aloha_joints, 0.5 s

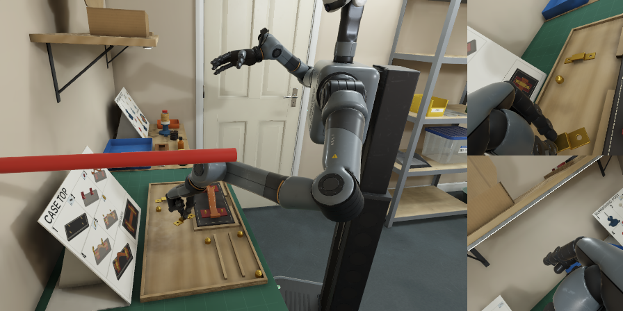R joints 9 81 21 136 -103 52 -75, 461 -118 1330, 35 85 -40, 91 -40 -5, 96, tips 17 -13 122, 29 106 123, 6 107 125, -18 107 121. L joints -2 60 -26 118 33 -49 28, 502 283 899, -1 0 -100, -96 27 1, 0, tips 16 -39 123, 24 -53 125, 6 -45 63, -14 -43 57. Torso joints 753. Base. Camera 218 1036 1440, 15 -91 -38, -98 -19 5
[-0.036, 1.039, -0.459, 2.066, 0.577, -0.864, 0.495, 0.00, 0.016, -0.039, 0.123, 0.024, -0.053, 0.125, 0.006, -0.045, 0.063, -0.014, -0.043, 0.057, 0.150, 1.409, 0.363, 2.381, -1.803, 0.912, -1.305, 1.00, 0.017, -0.013, 0.122, 0.029, 0.106, 0.123, 0.006, 0.107, 0.125, -0.018, 0.107, 0.121, 0.753, 0.000, 0.000, 0.000]

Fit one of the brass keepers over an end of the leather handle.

[0.041, 1.184, -0.609, 2.246, 0.887, -0.777, 0.054, 0.00, 0.018, -0.048, 0.120, 0.023, -0.044, 0.121, 0.006, -0.045, 0.063, -0.013, -0.043, 0.056, 0.152, 1.410, 0.362, 2.381, -1.803, 0.913, -1.303, 1.00, 0.017, -0.013, 0.122, 0.029, 0.106, 0.124, 0.006, 0.107, 0.125, -0.018, 0.107, 0.121, 0.753, 0.000, 0.000, 0.000]
